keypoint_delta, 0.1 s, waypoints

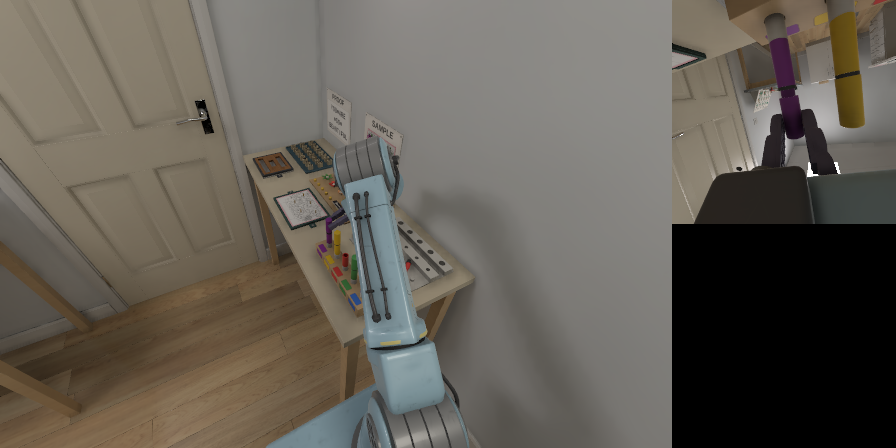R -16 553 639, -84 48 -26, 29 0 -96, 18. Camera 664, 0 66 75, 100 0 0

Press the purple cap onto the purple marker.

R500504500502499490497500509
